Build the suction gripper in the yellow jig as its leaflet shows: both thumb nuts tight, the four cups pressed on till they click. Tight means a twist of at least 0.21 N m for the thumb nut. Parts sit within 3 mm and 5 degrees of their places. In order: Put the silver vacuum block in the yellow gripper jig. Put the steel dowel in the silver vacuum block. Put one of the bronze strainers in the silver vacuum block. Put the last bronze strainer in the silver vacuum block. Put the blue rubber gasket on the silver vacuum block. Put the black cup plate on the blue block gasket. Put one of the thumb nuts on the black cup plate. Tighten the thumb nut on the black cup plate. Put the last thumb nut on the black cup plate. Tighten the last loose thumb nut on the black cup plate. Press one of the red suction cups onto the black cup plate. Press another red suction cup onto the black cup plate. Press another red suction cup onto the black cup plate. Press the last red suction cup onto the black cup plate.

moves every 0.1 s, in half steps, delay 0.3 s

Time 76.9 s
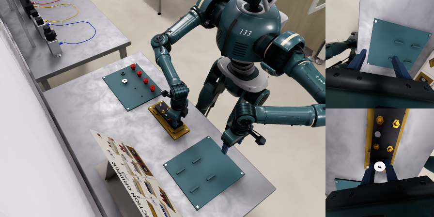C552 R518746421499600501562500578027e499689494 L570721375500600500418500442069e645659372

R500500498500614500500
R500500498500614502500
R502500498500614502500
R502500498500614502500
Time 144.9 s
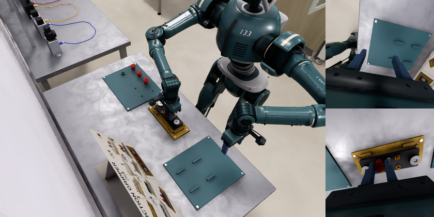C552 R508743428499600500443499582026e492684501 L570721375500600500418500442069e645660372

hold
R500506500
R500502500
R500498500
R500496500
hold
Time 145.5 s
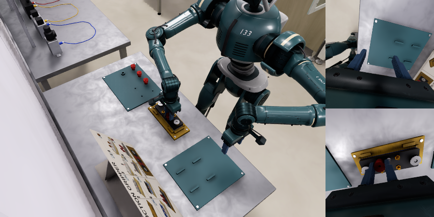C552 R508743428499600500443499582026e492684501 L570721375500600500418500442069e645660372

hold
R500496500500500500514
R500496500500500500508
hold
hold
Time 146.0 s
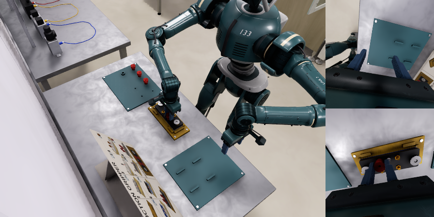C552 R508743428499600500443499582027e492684501 L570721375500600500418500442069e645660372

R500492502
R498472502
R492462512
R485468532
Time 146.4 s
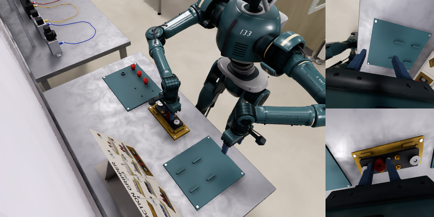C552 R508742428499600500443499582034e492684501 L570721375500600500418500442069e645660372

R476484557500500500503
R464498577
R457510593
R451514607
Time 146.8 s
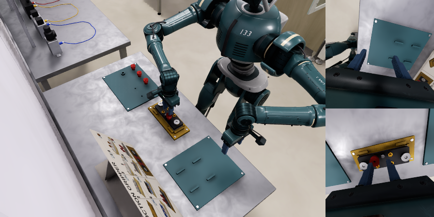C552 R506735433499600500443500582035e489681504 L570721375500600500418500442069e645660372

R447516616
R445516618
R445516616502500498504
R445514616
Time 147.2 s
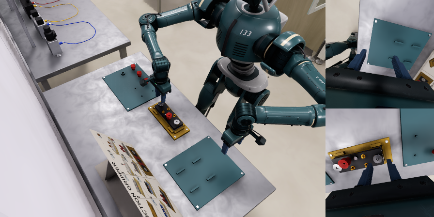C552 R496737454499600500443500582037e482681525 L570721375500600500418500442069e645660372

R449514612
R453512605
R460510583
R472508559
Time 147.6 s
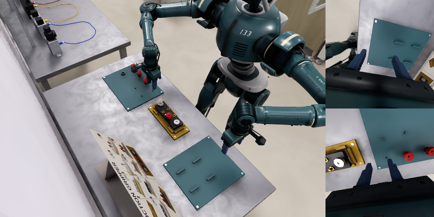C552 R484741479500600500443500582041e482680551 L570721375500600500418500442069e645660372

R485504534500500500503
hold
R498500502
hold
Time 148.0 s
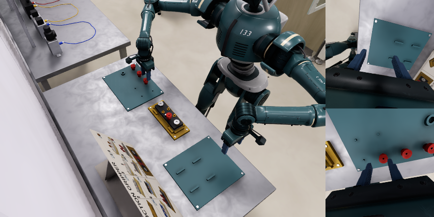C552 R477743495500600500443500582041e486678569 L570721375500600500418500442069e645660372

hold
hold
hold
R500514502
R498530504
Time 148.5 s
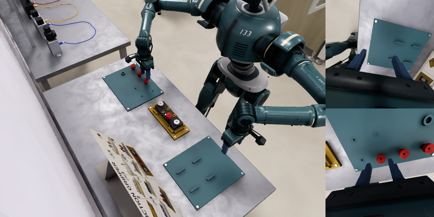C552 R476743496500600500443500582044e487678570 L570721375500600500418500442069e645660372

R498538506502500502500
R500538504
R500534502
R500530500
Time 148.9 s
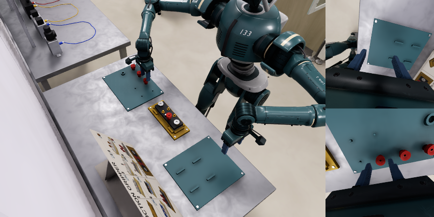C552 R476747497500600500443500582044e487679570 L570721375500600500418500442069e645660372

R500518500
hold
hold
R500500500500500500471
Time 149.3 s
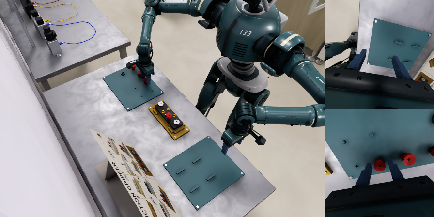C552 R476754497499600501443499582044e487681569 L570721375500600500418500442069e645660372

hold
hold
hold
hold
hold
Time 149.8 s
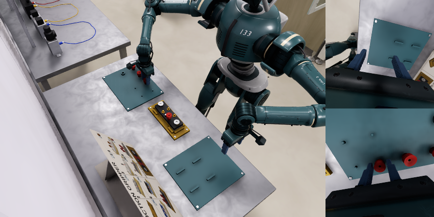C552 R476754497499600501443499582030e487682569 L570721375500600500418500442069e645660372

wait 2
R500480500
R500458500
R500438498
R502430494
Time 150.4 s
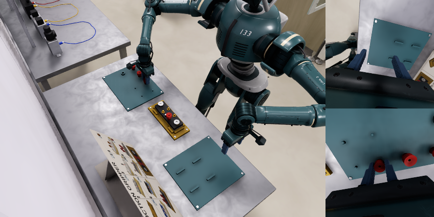C552 R476754497499600501443499582026e487682569 L570721375500600500418500442069e645660372

R513440476
R527458455
R538480435e478500443
R548496419e476504423
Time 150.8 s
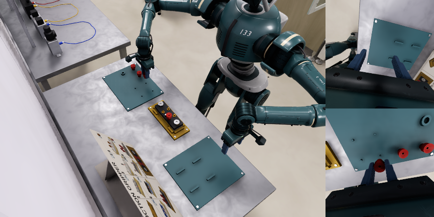C552 R476740496499600501443499582026e487678570 L570721375500600500418500442069e645660372

R557504404
R563506394
R565504390
R567506390
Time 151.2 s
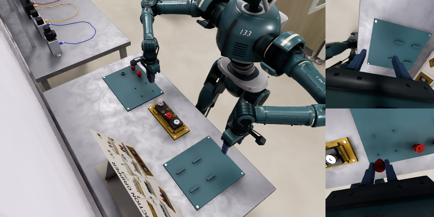C552 R486737481499600501443499582026e483678558 L570721375500600500418500442069e645659372

R567506390
R565506392
R559504398
R553502408
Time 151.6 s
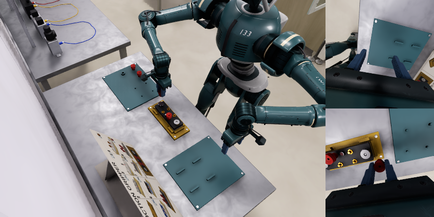C552 R500738457499600501443498582026e481681533 L570721375500600500418500442069e645660372

R540502433
R525502457
R511502480
hold
